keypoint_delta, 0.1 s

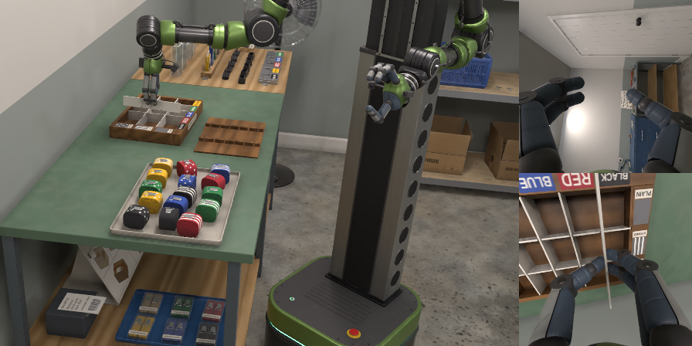R -296 740 1989, -2 99 -15, -14 -15 -98, 0, tips 0 -7 144, 12 7 147, -12 7 146. L 300 496 1474, -69 -16 -71, -3 98 -20, 55, tips 0 37 135, 12 -35 135, -12 -36 136. Base. Camera 845, 3 44 90, 100 -7 0

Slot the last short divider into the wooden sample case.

R498515495t500518490i500482491m500484491 L500500500500496500500505498t500500500i500500500m500500500 B500500500
